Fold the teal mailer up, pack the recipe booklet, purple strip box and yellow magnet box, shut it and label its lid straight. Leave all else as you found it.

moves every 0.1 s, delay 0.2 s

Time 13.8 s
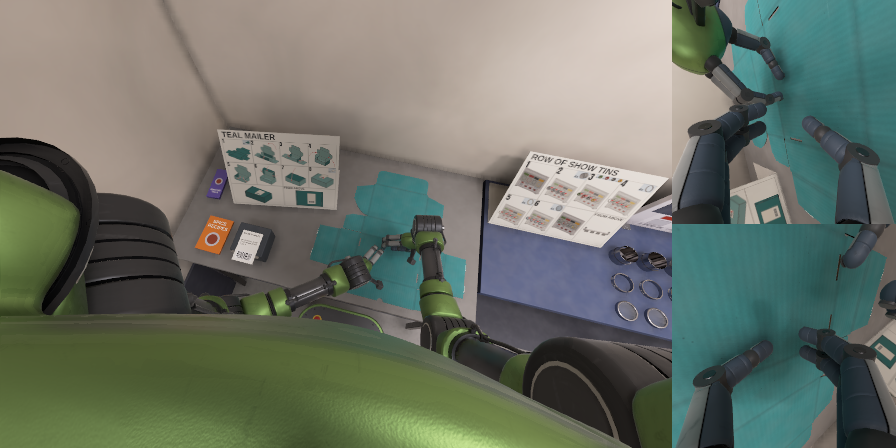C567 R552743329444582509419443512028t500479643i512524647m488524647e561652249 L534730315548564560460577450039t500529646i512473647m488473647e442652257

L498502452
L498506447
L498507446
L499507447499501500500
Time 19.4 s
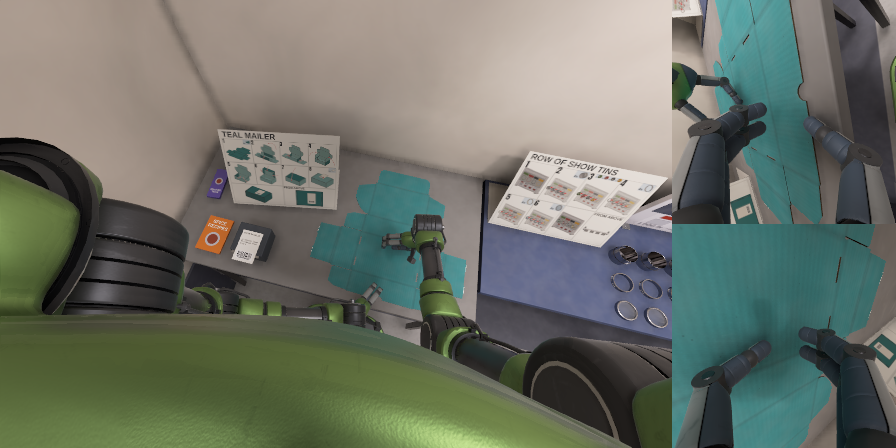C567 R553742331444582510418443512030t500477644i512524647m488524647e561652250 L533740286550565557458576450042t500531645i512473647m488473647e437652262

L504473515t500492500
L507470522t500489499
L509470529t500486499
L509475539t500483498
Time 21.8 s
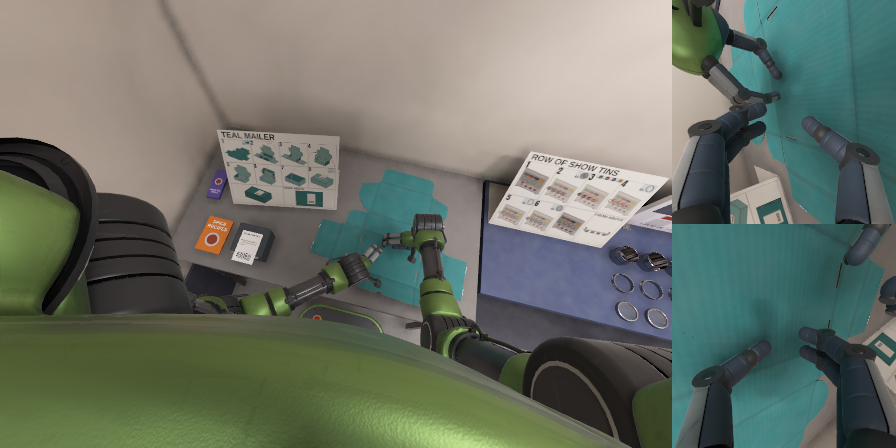C567 R553742331445583511418444512030t500477644i512524647m488524647e560652248 L534730316550564558458577451039t500528645i512473647m488473647e441652255

L494498445500502500500
R500511498499502501500 L494504444500503500500
L495509448
L497514456499503500500
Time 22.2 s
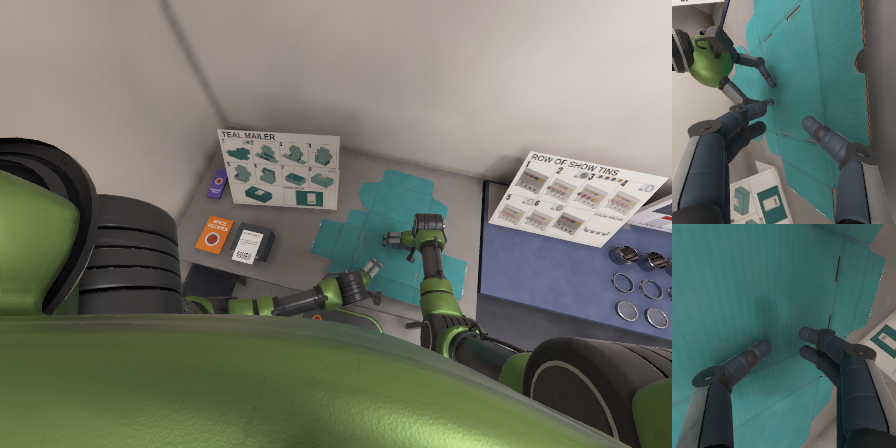C567 R553742332445583513419444518030t500477644i512524647m488524647e561652250 L532724301550564558458577452039t500528645i512473647m488473647e432651256

L499523473
L502530491
Rt500467503 L504530506
L505525513
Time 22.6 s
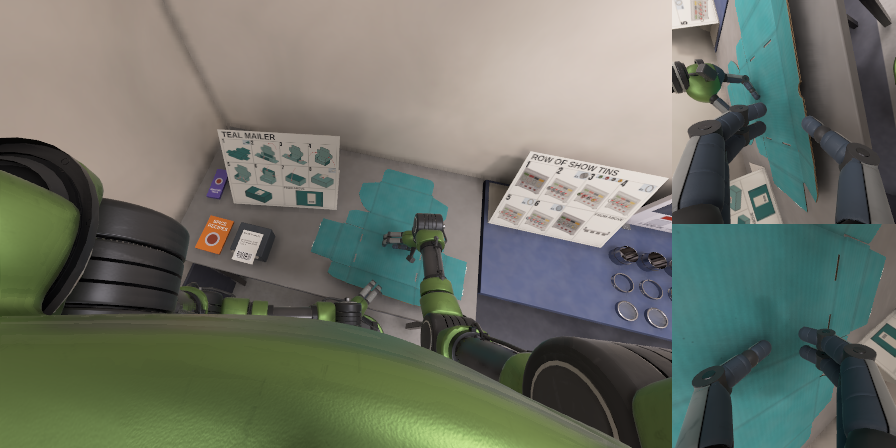C567 R553742332445583513419444518030t500477644i512524647m488524647e561652250 L530729285552564557456577453039t500528645i512473647m488473647e429650261

L507513518
L507502520
L506493518500500500500
L505488515
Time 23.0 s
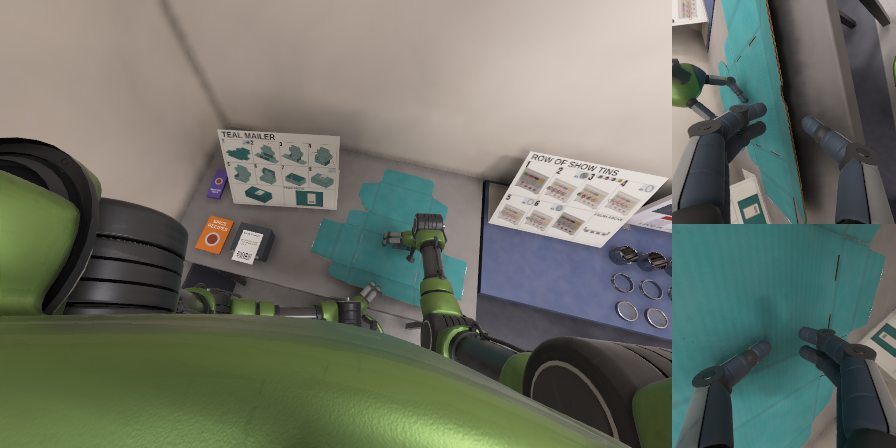C567 R553742332445583513420444518030t500477644i512524647m488524647e561652250 L532738288552564556456577453039t500528645i512473647m488473647e433651260

L506482517
L507476524
L507476533
L505480540
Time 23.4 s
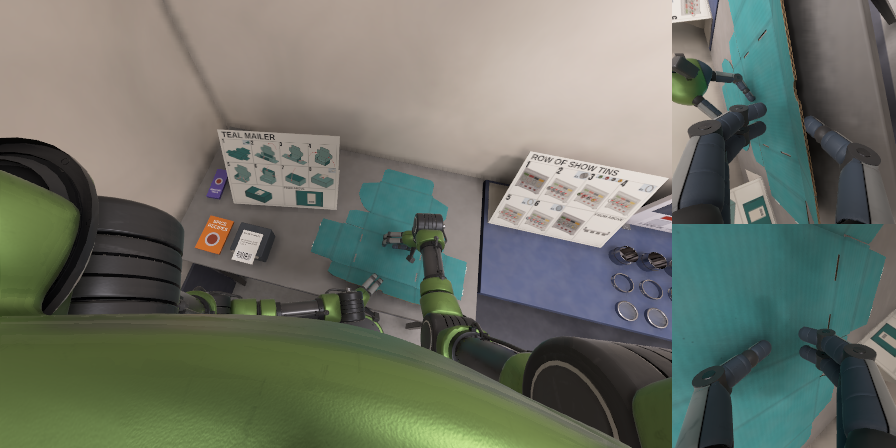C567 R553742332445583513420443518030t500477644i512524647m488524647e561652250 L533734293553564556456577453040t500530645i512473647m488473647e434651259

L502490544
Rt500467503 L501498546t500496500
L499509544
L499515540t500496500
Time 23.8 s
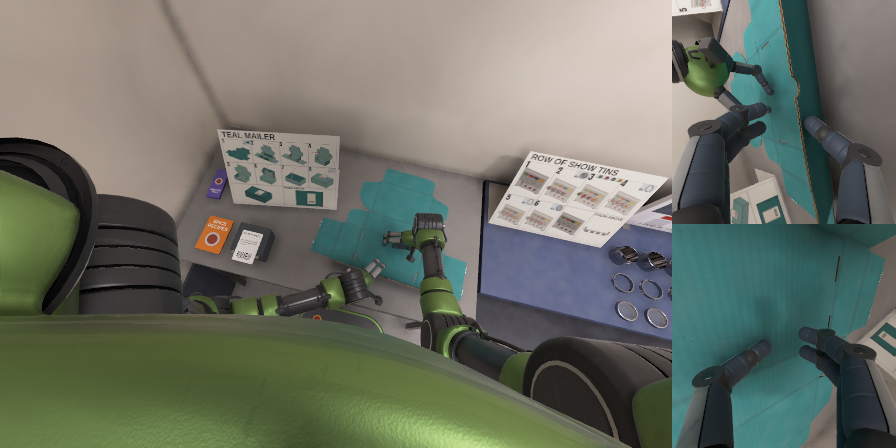C567 R553742332445582513420443518030t500477644i512524647m488524647e561652250 L535727305553564555456576453042t500531646i512473647m488473647e436651256

L500513527
Rt500466503 Lt500498500
L501503505
hold
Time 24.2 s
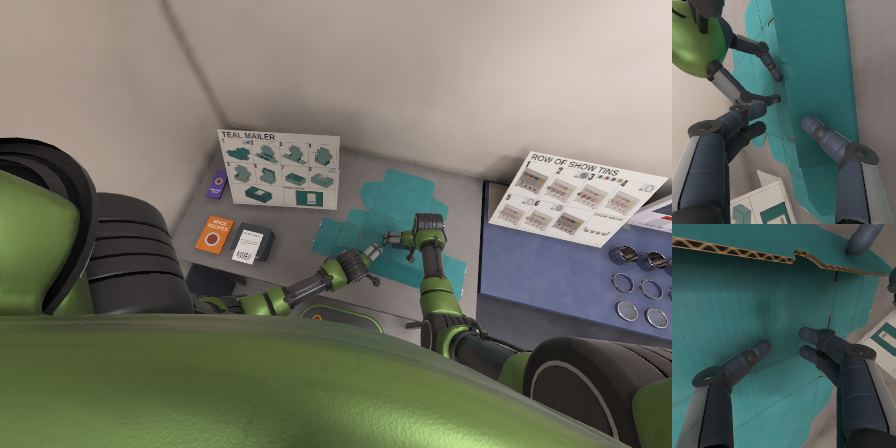C567 R553742332445582514420443518030t500477644i512524647m488524647e561652250 L534730318553564555456577453038t500528645i512473647m488473647e442652256

hold
Rt500466502 L495495490501501500500t500508500i500492500m500492500
L489488476t500513500i500489500m500489500
L478490464500502500500t500515500
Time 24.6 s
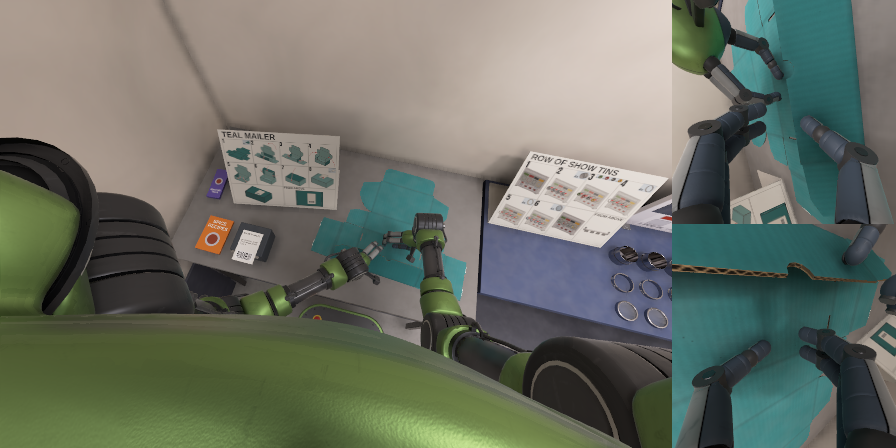C567 R553742332445582514420443518031t500477644i512524647m488524647e561652250 L534730319553564556456577453037t500527645i512473647m488473647e443652256

L470496461500503500500t500512500i500495500m500495500
L466504469500511499500t500507500
L467508481501520498500t500500499
L469510494501528497500t500496500
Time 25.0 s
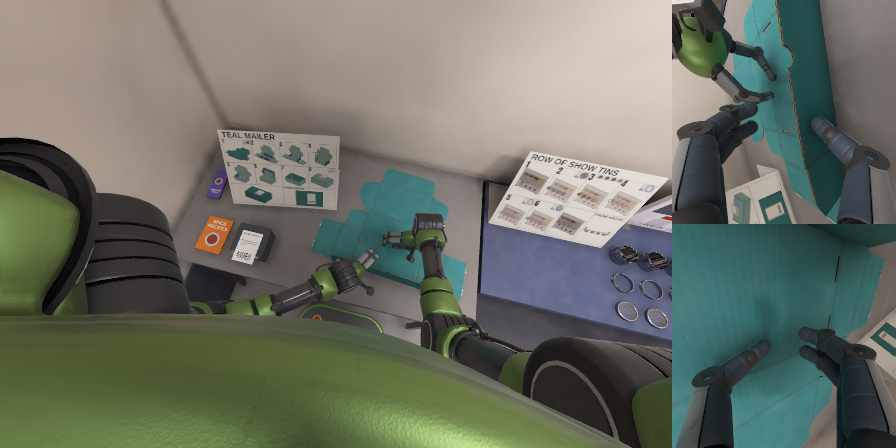C567 R553742332445582513420443518030t500477644i512524647m488524647e561652250 L528727309554564555455577454061t500541645i512463647m488463647e432650252

L472510502501533496500
L474510506501535496500
L475510508502536496500
L475511508502537496500
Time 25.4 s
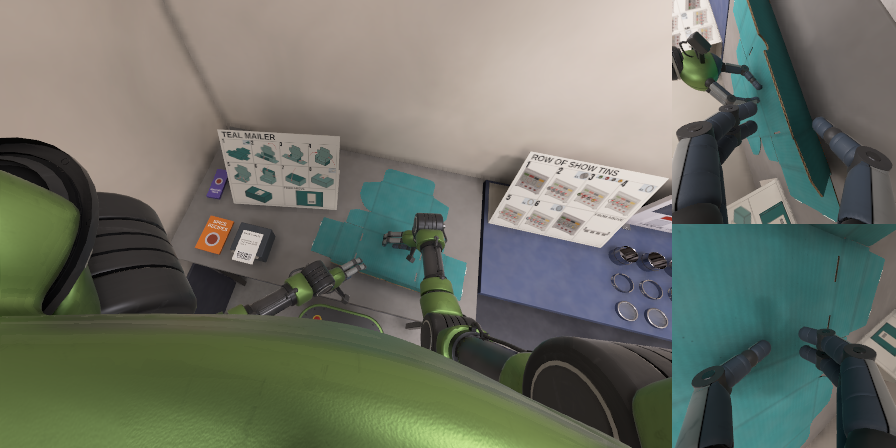C567 R554742332445583513420444518031t500477644i512524647m488524647e561652250 L517730304569562537446579469060t500540645i512463647m488463647e426647241

L475511510502538496500
L480508518502532497500
L487503530501523498500
L501497537500513500500
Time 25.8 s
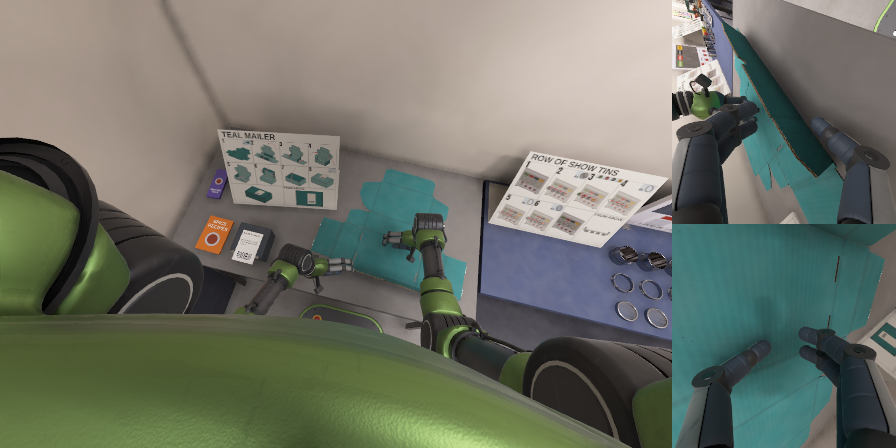C567 R553742332445582514420443518031t500477644i512524647m488524647e561652250 L508733306582557504443582496059t500539645i512463647m488463647e440648235

L515492539
L528490532500502501500
L538490524
L543491510
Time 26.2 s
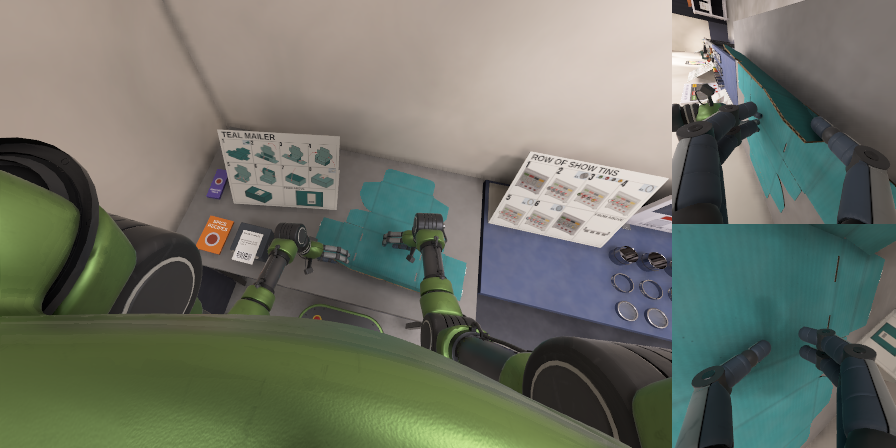C567 R553742332445583513420444518030t500477644i512524647m488524647e561652250 L506733316582555487445583508059t500539645i512463647m488463647e448652247

L545492497
L541494485t500499500
L535496476
L524498477
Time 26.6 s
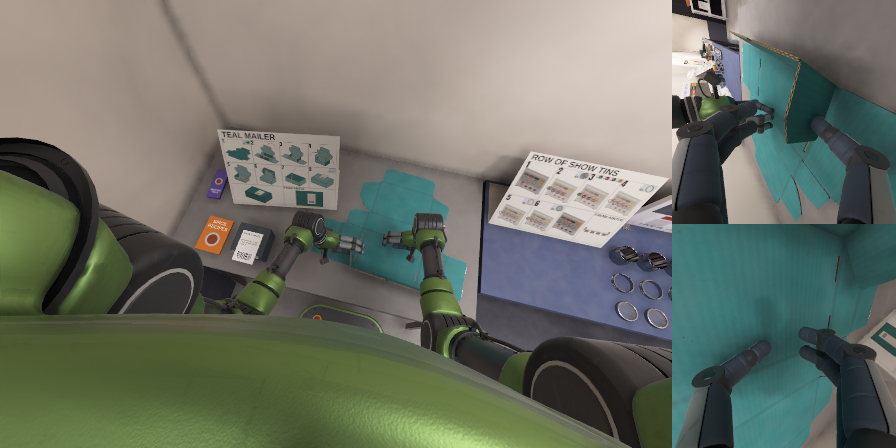C567 R553742332445583513420444518030t500477644i512524647m488524647e561652249 L520729321582556487445583509059t500539645i512463647m488463647e449653255

L513499485
L505500495
hold
Lt500499500
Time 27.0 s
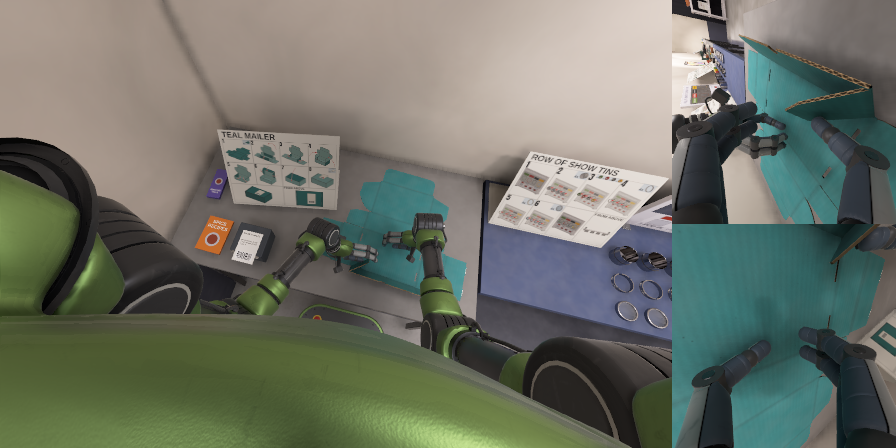C567 R553742332445582513420443518030t500477644i512524647m488524647e561652250 L529728314582556487445583509059t500539645i512463647m488463647e447653254

hold
Rt500465502
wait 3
L503501501
hold
hold
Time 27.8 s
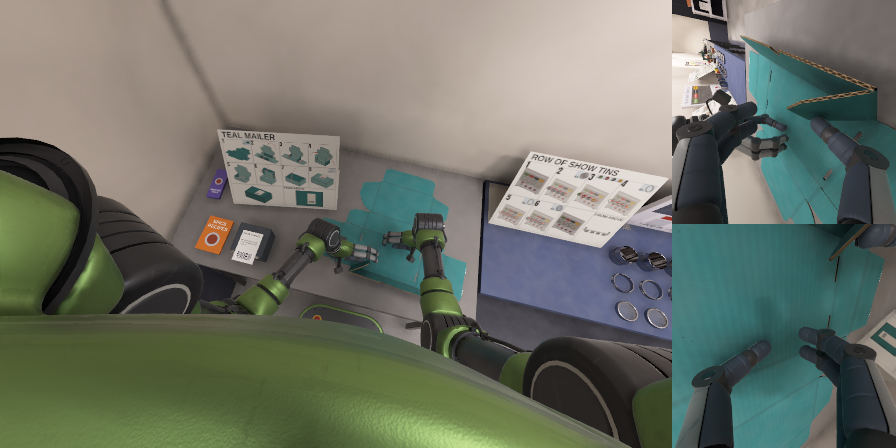C567 R553742332445582513420443518031t500477644i512524647m488524647e561652250 L529728314582556487445583509059t500539645i512463647m488463647e447653254

hold
L500500503t500499500i500501500m500501500
L491499511t500495500i500505500m500505500
L482497520
L477498521t500495500i500505500m500505500
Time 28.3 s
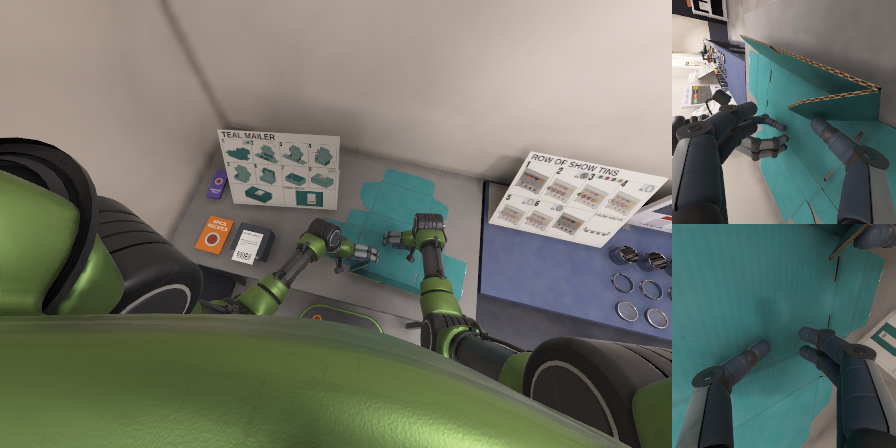C567 R553742332445582513420443518031t500477644i512524647m488524647e561652250 L530728314582556487445583509058t500538645i512463647m488463647e447653254

L475499518t500495500i500505500m500505500
L470501514t500495500i500505500m500505500
L466502516t500492499i500506499m500506499
L473505529500498502500t500483495i500514497m500514497
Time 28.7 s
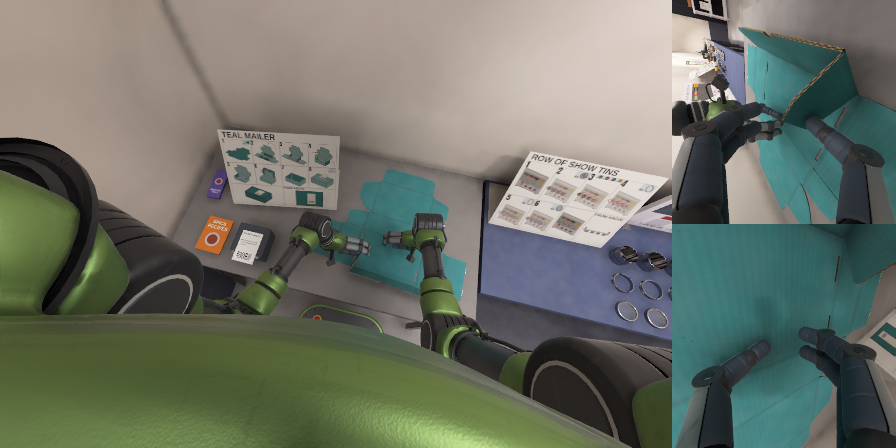C567 R553742332445582513420443518030t500477644i512524647m488524647e561652250 L522727320582555487445583509047t500533645i512468647m488468647e449653255

L485508544501497503500t500499500i500501500m500501500
L496510556501496505500t500504501
R500512496 L501510561501496505500
L503510562500495505500
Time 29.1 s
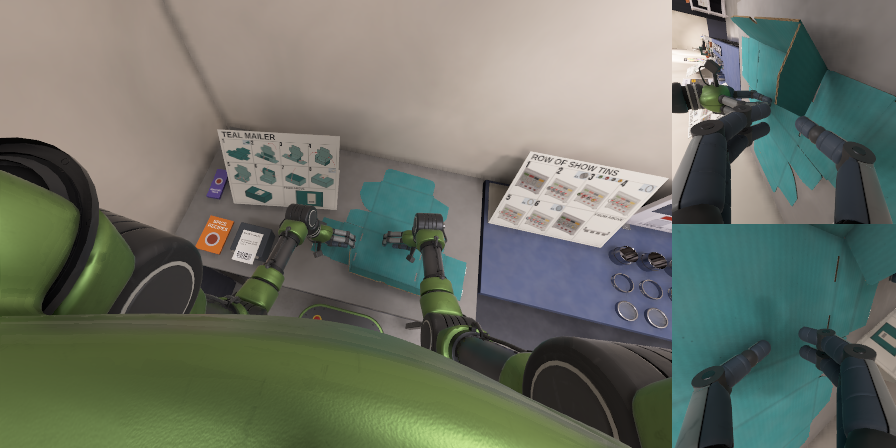C567 R554742332445582514420443518031t500477644i512524647m488524647e561652250 L512729330582556488444583508025t500520643i512478645m488478645e451653259

L504510561500495505500
L504511557500496505500
L504513552501496505500
L505519536
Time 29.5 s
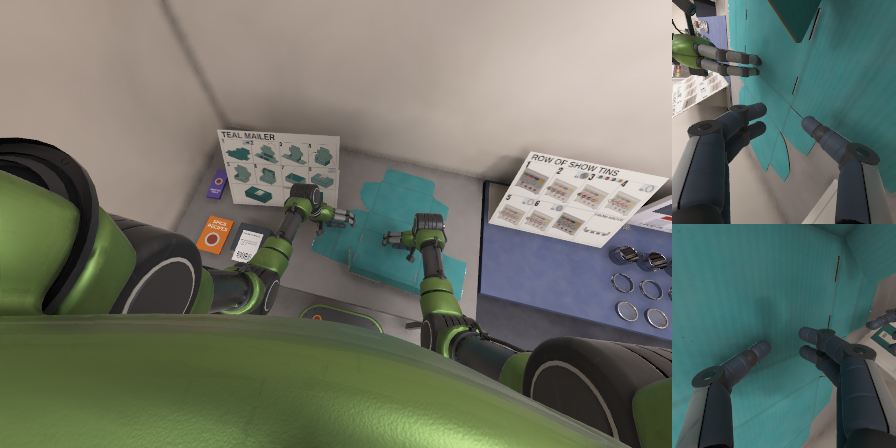C567 R553742332445583513420444518030t500477644i512524647m488524647e561652249 L512733351579560492440580505038t500528645i512473646m488473646e457651278

L506523518
L508519504
L509510499
L510503497
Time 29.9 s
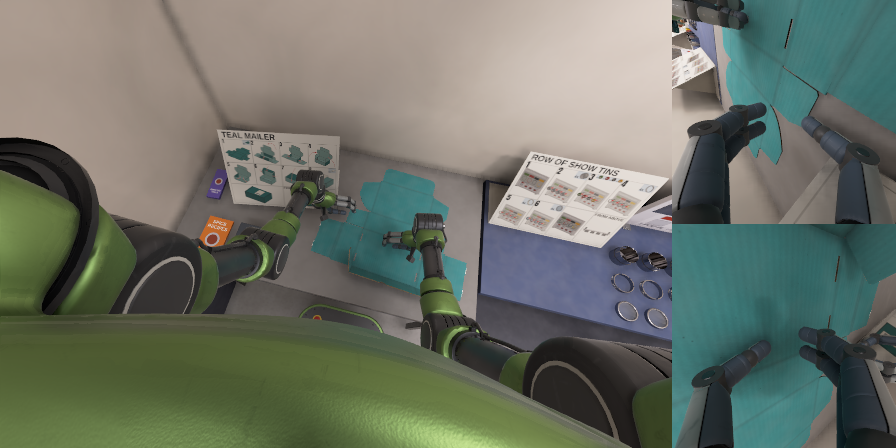C567 R553742332445583513420444518030t500477644i512524647m488524647e561652249 L514739364577563495437577504039t500528645i512473647m488473647e462646295

L510501496
L508501497t500501501
L507500497
L507495497
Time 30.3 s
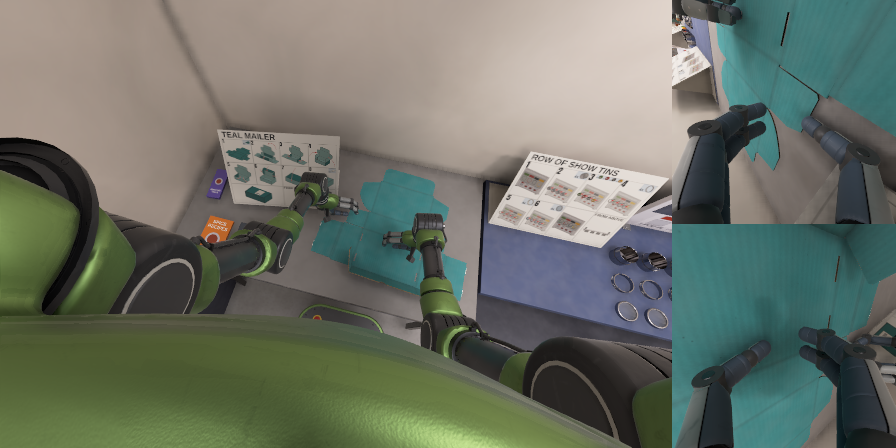C567 R554742332445583513419444518030t500477644i512524647m488524647e561652249 L516741364577564496436577504039t500529645i512473647m488473647e463645297

L508488497
L510480496
L513475494t500494499
L519473492t500491499
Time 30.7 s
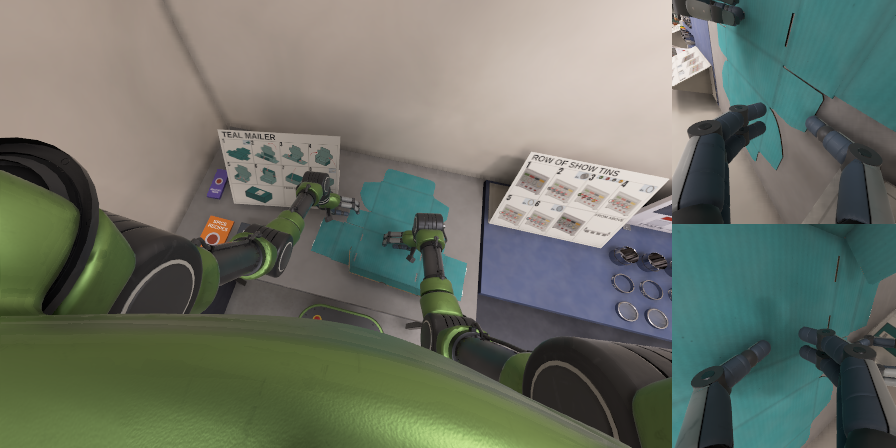C567 R554742331445583513419444519031t500477644i512524647m488524647e561652249 L517739364576565496435576504044t500534646i512473647m488473647e464646295

L525473490t500489498
Rt500466503 L534478487t500489498
Rt500468503 L540485484t500491499
L544497484
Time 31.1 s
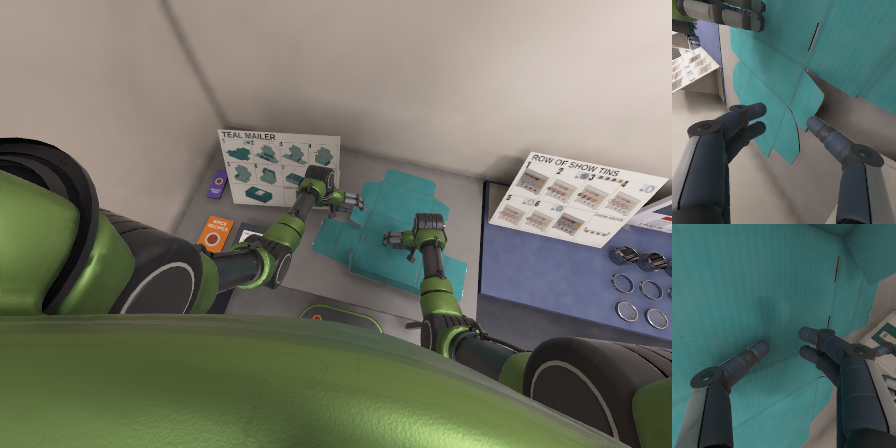C567 R554742332446583513419444518032t500475644i512524647m488524647e562652249 L521729363576565497435576505042t500532646i512473647m488473647e463648289

L543506485t500504502
L541515487t500509503
L537521488t500514504
Rt500467503 L533524490t500511503
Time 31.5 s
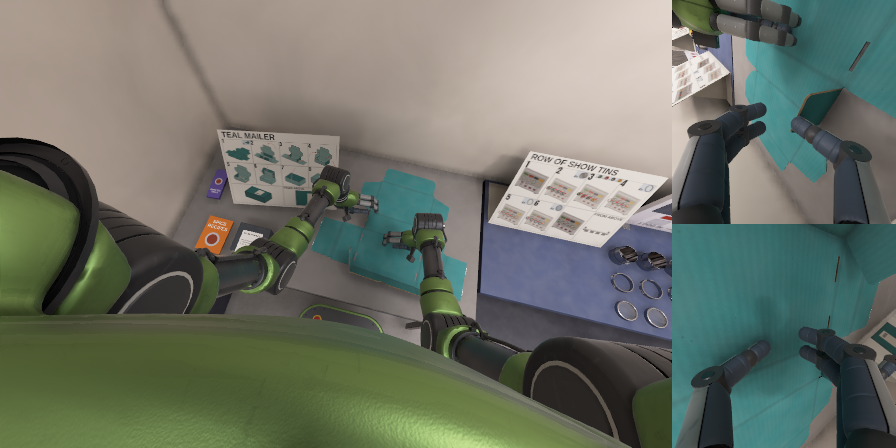C567 R553742332445583514419444518031t500477644i512524647m488524647e561652250 L534725358576565496436576504026t500516642i512473647m488473647e466648288

L526525491t500508502
L517518494t500506501
hold
hold
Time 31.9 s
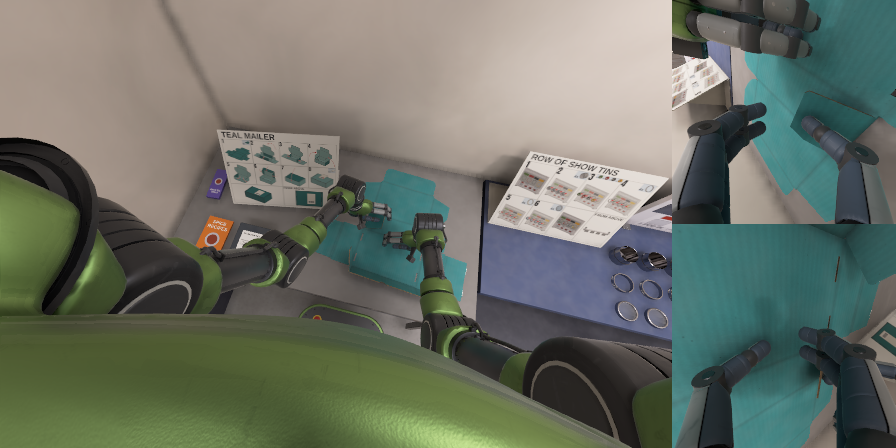C567 R553742332445583513419444518031t500477644i512524647m488524647e561652249 L546733354577564496436577504040t500530646i512473647m488473647e472646292

L500501500t500500499
hold
Lt500499499
Lt500498500
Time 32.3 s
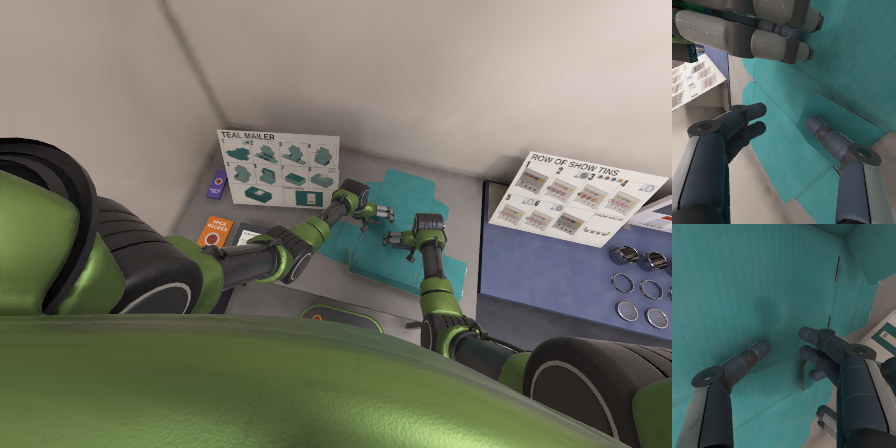C567 R553742332445583513419444518031t500477644i512524647m488524647e561652249 L548735353577564496436577504043t500532646i512473647m488473647e474645293

hold
Lt500498500
hold
Rt500468503 L499499501t500504500i500495500m500495500
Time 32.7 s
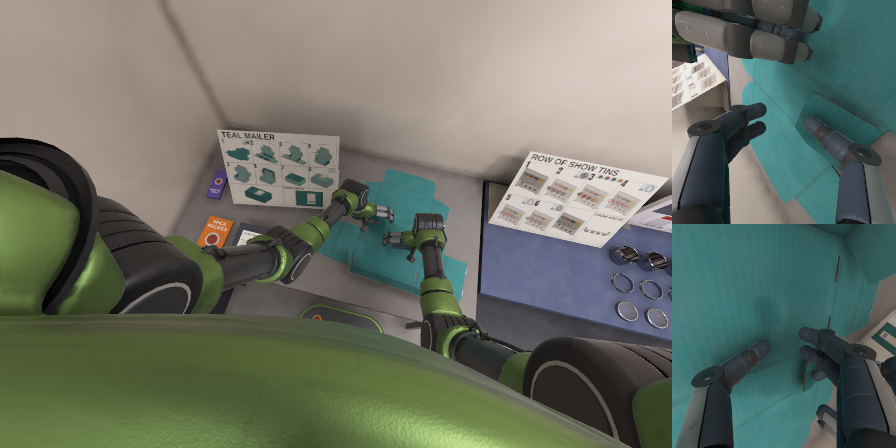C567 R553742332445583513419444518031t500477644i512524647m488524647e561652249 L548736353577564496436577504041t500530646i512473647m488473647e473645293

L491490504t500509500i500492500m500492500
L481480507t500510500
L472476510t500508500i500495500m500495500
L468477511t500505500
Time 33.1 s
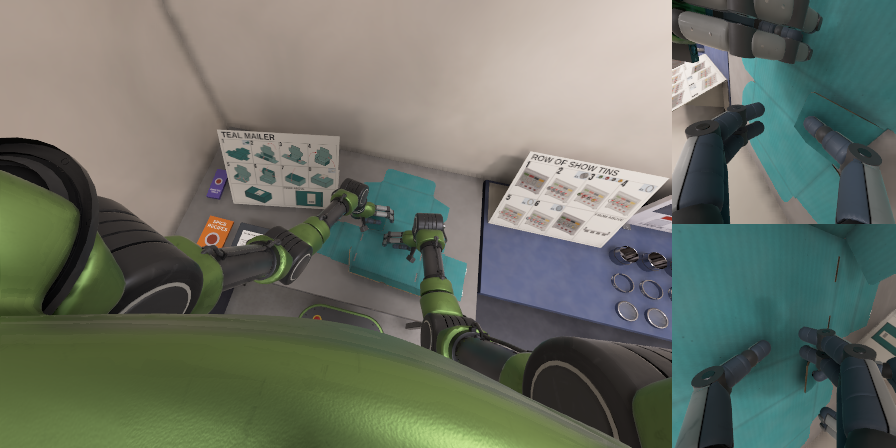C567 R553742332445583513419444518031t500477644i512524647m488524647e561652249 L547734353577564496436577504046t500532646i512469647m488469647e473645292

L470484511t500501500
L472490508t500498500
L467498502500503500500t500497500
L458503495500506500500
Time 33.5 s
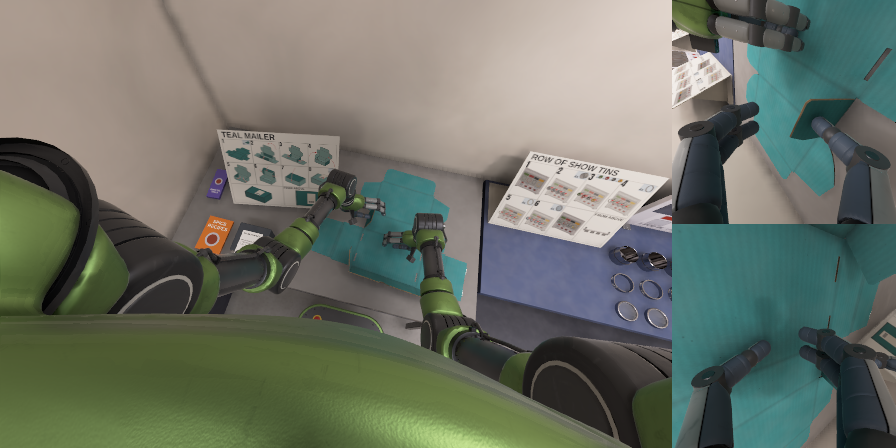C567 R554742332445583513419444518031t500477644i512524647m488524647e561652249 L536726357577564496436577504058t500540645i512465646m488465646e466648288

L450507490500508500500
L446509487500509500500t500499500
L445511486500509501500
L445511486500509501500
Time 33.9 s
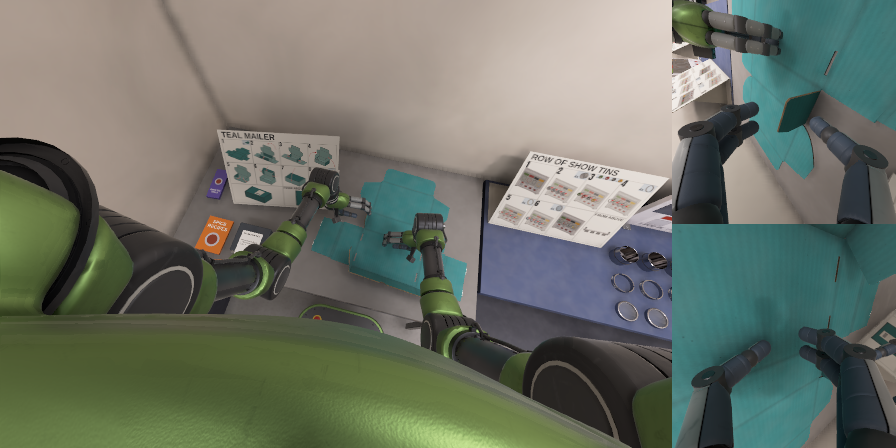C567 R553742332445583513419444518031t500477644i512524647m488524647e561652249 L522726356577564492437577507056t500538646i512465646m488465646e461650284

L445511485500509501500
L445511486500510500500
L448512486499509500500
L455514487499508500500
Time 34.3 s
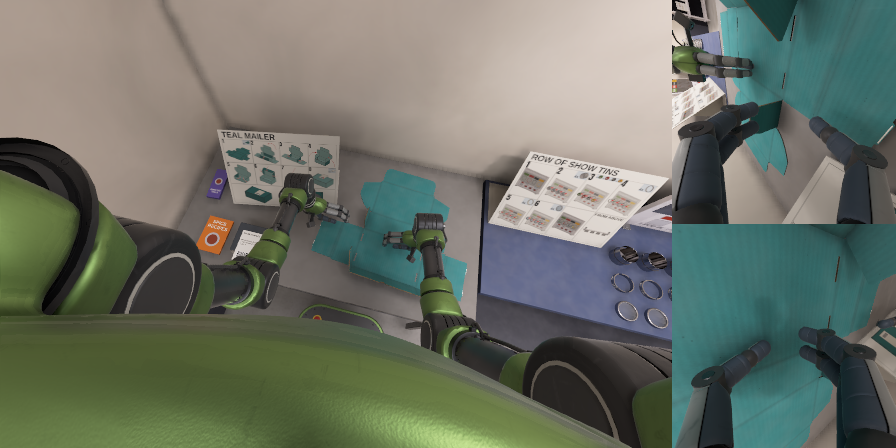C567 R554742332445583513419444518031t500477644i512524647m488524647e561652249 L502730351575564483438577515055t500537646i512465646m488465646e455651278

L471520490500506501500
L488524494
L501519497
L508510498
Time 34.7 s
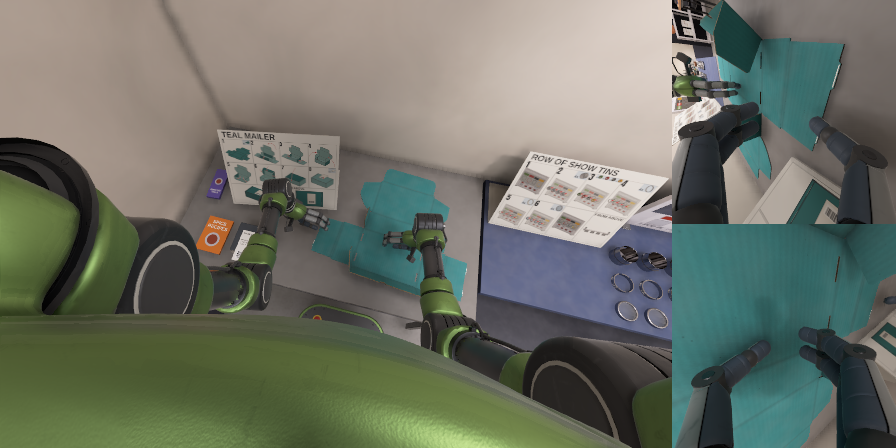C567 R554742332445583513419444518031t500477644i512524647m488524647e561652249 L486735346573563476440577520055t500537646i512465646m488465646e453652277

L510503498
L511501497
hold
Rt500469503 L506500498t500502500
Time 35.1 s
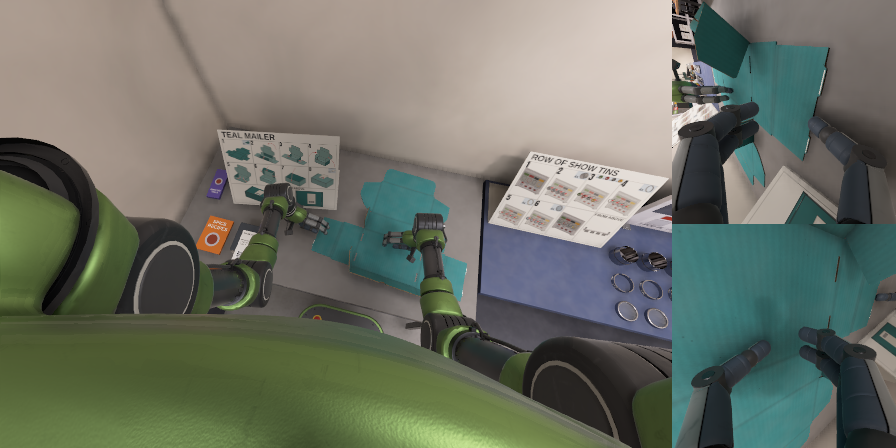C567 R554742332445583513419444518031t500477644i512524647m488524647e561652249 L487740344572564475439577521054t500535645i512465646m488465646e453651278

L505494498
L506487498499500499500
L508480498t500499501
L511476497t500496500
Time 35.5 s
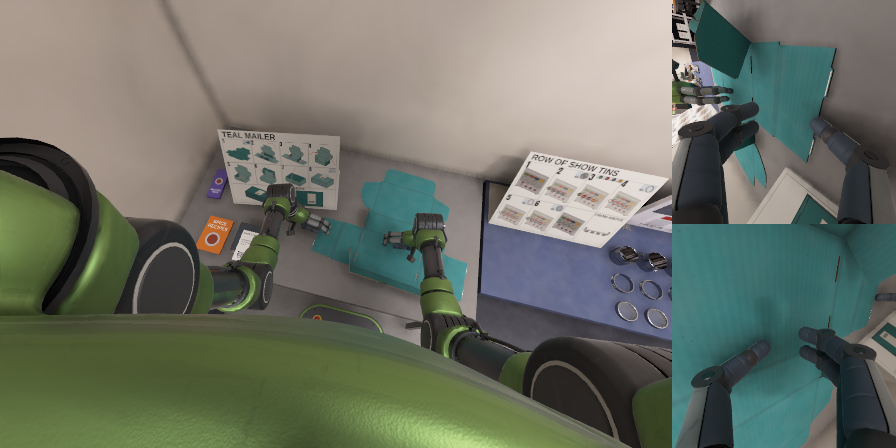C567 R554742332446583513419444518031t500477644i512524647m488524647e561652249 L488739344572565475439576522057t500539645i512465646m488465646e453652277

L516473495t500494500
L522472492t500491500
L529475490t500490500
L531480489t500488500
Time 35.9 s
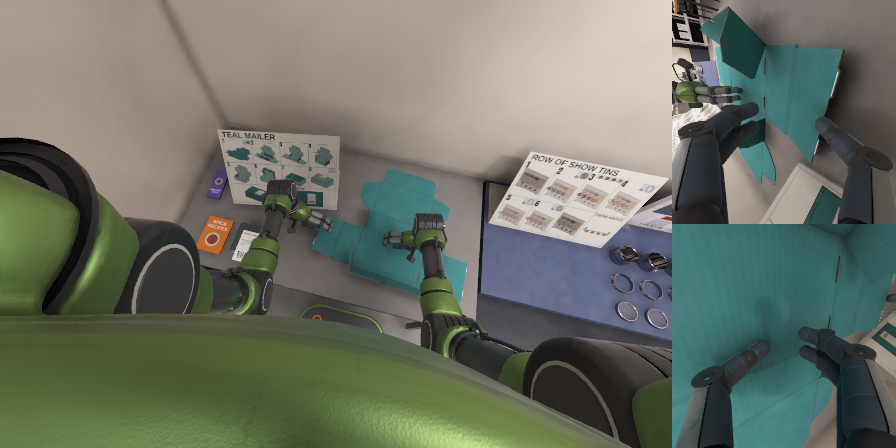C567 R554742332446583513419444518031t500476644i512524647m488524647e561652249 L491731343572565475438576521062t500544646i512465646m488465646e454652273

L513492495t500488500
Rt500470503 L490505504
L473519510
L469528513t500504500
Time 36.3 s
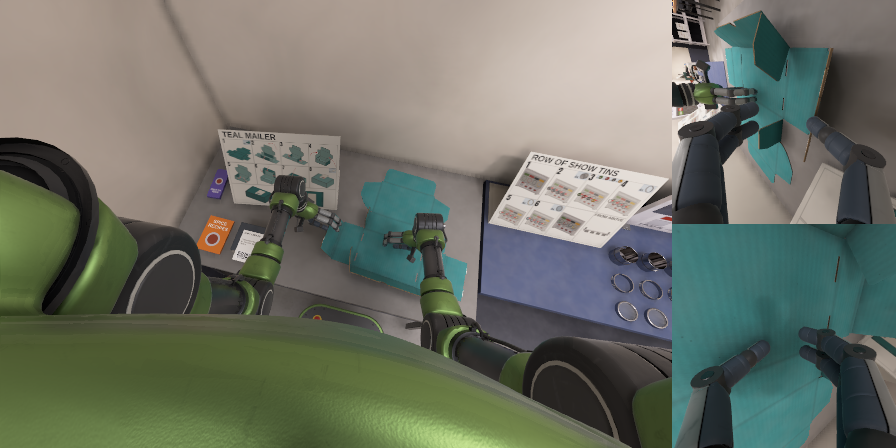C567 R554742332446583513419444518031t500476644i512524647m488524647e561652250 L497723341571566476438575522051t500532645i512465646m488465646e454653269

Rt500469504 L475537510t500506500
L484539506
L493529503
hold
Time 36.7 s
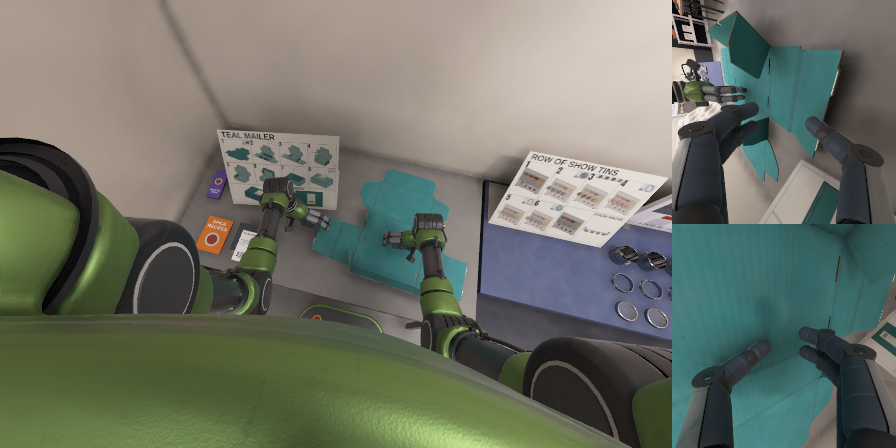C567 R554742332445583513419444518030t500477644i512524647m488524647e561652249 L487731344573564475440577521052t500534645i512465646m488465646e453652274

Rt500469503
hold
hold
L513501496
